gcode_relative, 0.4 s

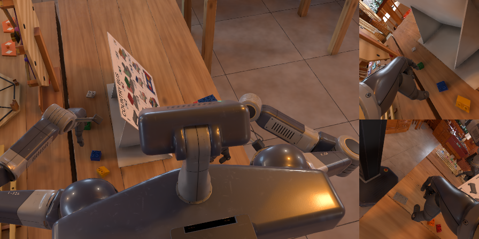R 293 -132 123, 1 -2 -100, -23 97 -2, 27, tips 16 18 106, 16 76 108, 6 43 74, -10 40 66, -21 39 60. L 523 258 112, 0 0 -100, -98 18 0, 48, tips 15 -3 124, 15 -90 125, 6 -43 74, -10 -40 66, -21 -39 59. Base. Camera -319 101 1129, 63 -13 -77, -21 -98 0

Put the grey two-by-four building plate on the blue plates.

T1 G91 G1 X-19.2 Y5.1 Z-81.4 A1.0 B0.0 C0.4 S27.3
T2 G91 G1 X0.0 Y0.0 Z0.0 A0.0 B0.0 C0.0 S48.8
